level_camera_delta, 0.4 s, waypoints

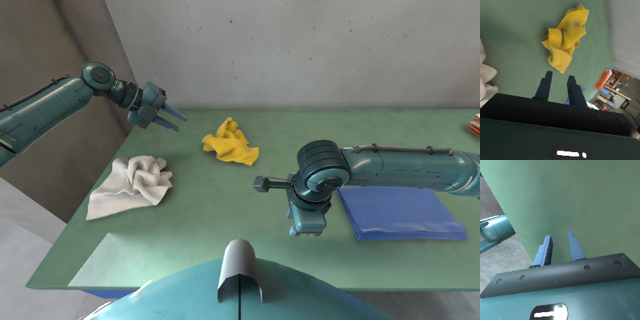R 123 409 203, 1 100 7, 1 -7 100, 30. L -183 319 476, 66 71 25, 67 -70 24, 30. Base. Head 0 45. Camera 1285, 0 71 71, 100 0 0

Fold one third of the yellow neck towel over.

R500500500 L500500500 B501513500 E500500
